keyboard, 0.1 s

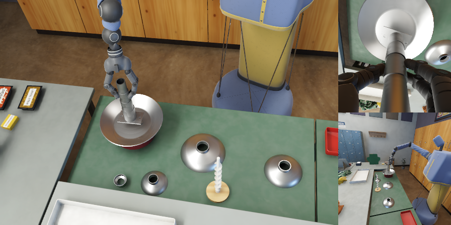R -316 1255 1016, 3 92 -39, 100 0 7, 34, tips 0 -29 176, 15 28 178, -15 27 178. Base. Camera 1560, -8 81 58, 100 10 0

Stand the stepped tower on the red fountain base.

> x15
